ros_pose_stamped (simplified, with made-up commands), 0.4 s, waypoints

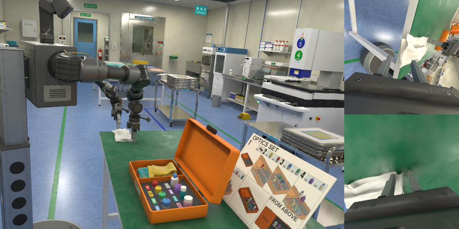R 533 -27 15, 0 0 -100, -32 -95 0, 33. L 566 238 31, -25 -73 -64, -21 -61 77, 51. Base. Camera -307 -1439 607, 60 76 -25, 79 -60 9
right_pose: {position: {x: 0.5333, y: -0.0270, z: 0.0151}, orientation: {x: -0.986, y: 0.164, z: -0.002, w: 0.001}}
right_gripper: {position: 0.0329}
left_pose: {position: {x: 0.5663, y: 0.2383, z: 0.0311}, orientation: {x: 0.894, y: -0.147, z: -0.069, w: 0.417}}
left_gripper: {position: 0.0506}
base: {forward: 0.0000, left: 0.0000, turn_left: 0.000}

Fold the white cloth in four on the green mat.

right_pose: {position: {x: 0.5334, y: -0.0271, z: 0.0147}, orientation: {x: -0.986, y: 0.165, z: -0.001, w: -0.001}}
left_pose: {position: {x: 0.5615, y: 0.2204, z: 0.0100}, orientation: {x: 0.896, y: -0.141, z: -0.071, w: 0.415}}
base: {forward: -0.0004, left: 0.0000, turn_left: -0.001}
